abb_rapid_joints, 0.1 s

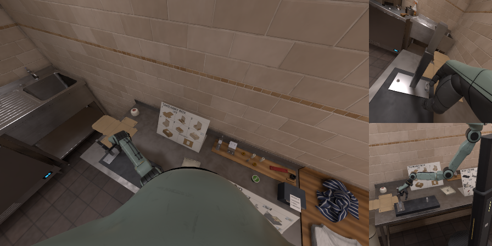R joints -50 25 67 12 -55 -5, 462 552 104, -13 10 -99, 59 81 1, 25, tips 19 26 149, 19 87 150, 8 53 90, -13 48 80. Torso joints 841. Base. Head 6 53. Camera 104 9 963, 60 6 -80, 10 -100 0
MoveAbsJ [-49.6,24.9,67.2,12.4,-55.5,-5.1], vmax, fine, tool0;
g_MoveTo 24.6;
Set_thumb [19.4,26.2,148.6];
Set_index [19.2,87.3,150.2];
Set_middle [8.4,52.7,90.0];
Set_ring [-13.3,48.4,80.1];
Set_torso [840.7];
Set_base [0.0,0.0,0.0];
Set_head [5.7,53.0];

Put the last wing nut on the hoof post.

MoveAbsJ [-48.3,19.5,75.9,6.5,-56.6,3.9], vmax, fine, tool0;
g_MoveTo 24.5;
Set_thumb [19.4,26.5,147.8];
Set_index [19.3,85.9,150.4];
Set_middle [8.3,52.7,90.1];
Set_ring [-13.3,48.4,80.2];
Set_base [-0.1,0.0,0.0];
